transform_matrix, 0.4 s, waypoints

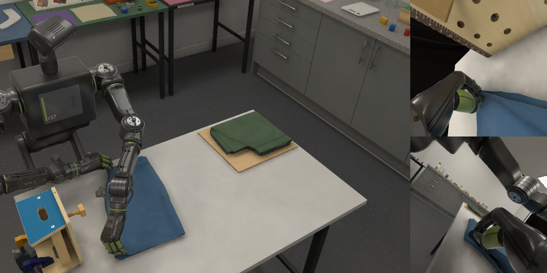R 270 95 34, 1 69 -73, 0 73 69, 0, tips 17 46 121, 20 60 126, 4 56 125, -13 52 121, -28 54 109. L 680 -48 28, 29 19 -94, -44 90 4, 0, tips 19 -44 122, 20 -59 126, 4 -52 124, -12 -51 122, -27 -53 109. Base. Camera 1633 -401 1315, -64 47 -62, 56 83 5
right matrix: -1.000 0.004 0.014 0.270 0.013 0.725 0.688 0.095 -0.007 0.689 -0.725 0.034; gripper: 0.000; thumb: 0.017 0.046 0.121; index: 0.020 0.060 0.126; middle: 0.004 0.056 0.125; ring: -0.013 0.052 0.121; little: -0.028 0.054 0.109
left matrix: -0.847 -0.444 0.291 0.680 -0.403 0.895 0.190 -0.048 -0.345 0.044 -0.937 0.028; gripper: 0.000; thumb: 0.019 -0.044 0.122; index: 0.020 -0.059 0.126; middle: 0.004 -0.052 0.124; ring: -0.012 -0.051 0.122; little: -0.027 -0.053 0.109
base: 0.000 0.000 0.000

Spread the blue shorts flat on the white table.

right matrix: -1.000 0.006 0.011 0.270 0.011 0.809 0.588 0.083 -0.005 0.588 -0.809 0.032; gripper: 0.019; thumb: 0.014 0.029 0.124; index: 0.021 0.062 0.125; middle: 0.004 0.063 0.125; ring: -0.013 0.062 0.121; little: -0.028 0.065 0.109
left matrix: -0.844 -0.443 0.301 0.684 -0.433 0.895 0.106 -0.060 -0.316 -0.041 -0.948 0.028; gripper: 0.019; thumb: 0.014 -0.029 0.124; index: 0.021 -0.063 0.125; middle: 0.004 -0.064 0.125; ring: -0.012 -0.063 0.122; little: -0.028 -0.064 0.109
